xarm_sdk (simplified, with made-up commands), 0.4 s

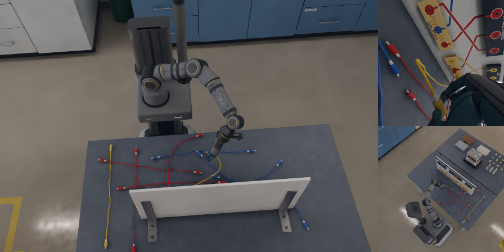R 456 248 121, -22 -46 -86, 90 -44 0, 3, tips 15 28 90, 16 48 91, 5 38 52. Base. Camera 1225 162 1574, -54 0 -84, 6 100 -3
arm.set_servo_cartesian([455.5, 248.0, 121.3, 179.9, 30.9, 64.0])
arm.set_gripper_position(28)
arm.move_thumb(14.5, 27.6, 90.1)
arm.move_index(16.3, 47.9, 91.3)
arm.move_middle(5.4, 37.6, 52.3)
base.move(0.0, 0.0, 0.0)

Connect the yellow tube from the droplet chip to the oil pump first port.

arm.set_servo_cartesian([455.5, 247.1, 122.1, 180.3, 30.9, 64.2])
arm.set_gripper_position(0)
arm.move_thumb(17.4, 41.7, 82.9)
arm.move_index(18.1, 35.0, 82.8)
arm.move_middle(5.4, 37.7, 52.2)
base.move(30.1, 36.3, 0.0)
